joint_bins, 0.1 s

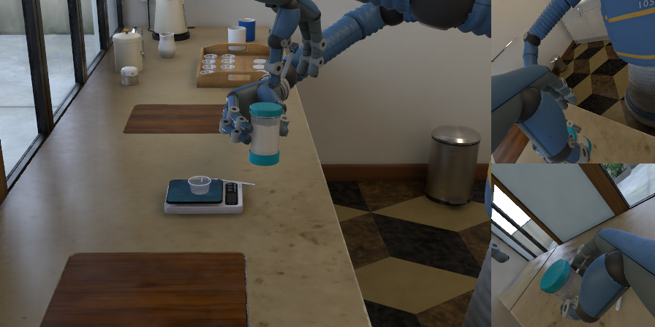R joints 75 51 81 84 4 -31 -32, 729 -126 154, -24 93 -27, 97 25 0, 63, tips 24 27 198, 42 115 200, 11 117 200, -19 69 90. L joints 103 10 88 56 -45 -90 -80, 669 -45 321, 3 0 -100, 63 78 2, 104, tips 27 -10 198, 42 -140 200, 11 -140 200, -19 -65 107. Torso joints 340. Camera 804 1406 717, -2 -92 -39, -100 2 0

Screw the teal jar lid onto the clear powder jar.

129 129 127 122 128 125 128 80 128 128 128 128 128 128 128 128 128 128 128 128 128 128 128 128 128 128 128 174 128 128 128 128 128 128 128 128 128 128 128 128 128
